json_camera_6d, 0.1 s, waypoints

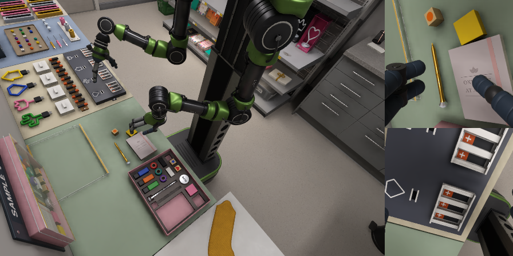R -463 -295 1080, -16 57 80, 44 -69 58, 126, tips 0 -75 146, 12 74 147, -12 74 147. L -240 14 917, -73 47 51, 65 22 73, 50, tips 0 34 146, 12 -33 147, -12 -33 147. Base. Camera 1730, 16 -57 -80
{"right": {"position": [-0.463, -0.295, 1.080], "rotation": [-0.881, -0.449, 0.145, 0.444, -0.685, 0.577], "gripper": 0.126, "thumb": [0.000, -0.075, 0.146], "index": [0.012, 0.074, 0.147], "middle": [-0.012, 0.074, 0.147]}, "left": {"position": [-0.240, 0.014, 0.917], "rotation": [-0.227, -0.856, 0.465, 0.650, 0.222, 0.727], "gripper": 0.050, "thumb": [0.000, 0.034, 0.146], "index": [0.012, -0.033, 0.147], "middle": [-0.012, -0.033, 0.147]}, "base": [0.000, 0.000, 0.000]}

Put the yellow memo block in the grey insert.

{"right": {"position": [-0.463, -0.295, 1.081], "rotation": [-0.883, -0.447, 0.142, 0.441, -0.688, 0.577], "gripper": 0.126, "thumb": [0.000, -0.075, 0.146], "index": [0.012, 0.074, 0.147], "middle": [-0.012, 0.074, 0.147]}, "left": {"position": [-0.250, 0.007, 0.925], "rotation": [0.297, -0.515, 0.804, 0.650, 0.726, 0.225], "gripper": 0.050, "thumb": [0.000, 0.034, 0.146], "index": [0.012, -0.033, 0.147], "middle": [-0.012, -0.033, 0.146]}, "base": [0.000, 0.000, 0.000]}
